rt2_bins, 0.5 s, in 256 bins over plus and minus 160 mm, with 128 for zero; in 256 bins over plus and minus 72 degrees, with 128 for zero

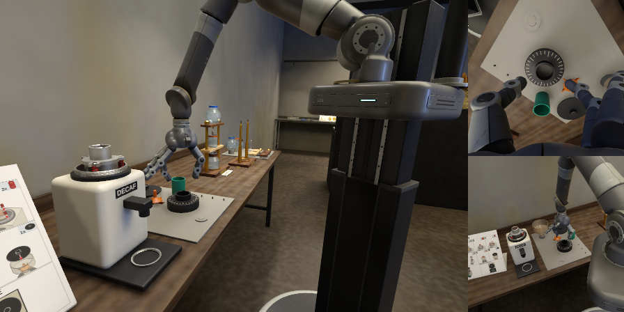R 402 -427 129, 0 0 -100, 98 -19 0, 75, tips 0 -50 176, 30 123 159, 0 48 178, -30 125 157. Base. Camera 712 381 388, -54 -81 -21, -84 55 3

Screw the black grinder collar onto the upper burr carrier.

0 125 126 111 128 129 128 128 128 128 128 128 128 128 128 128 128 128 128 128 128 128 128
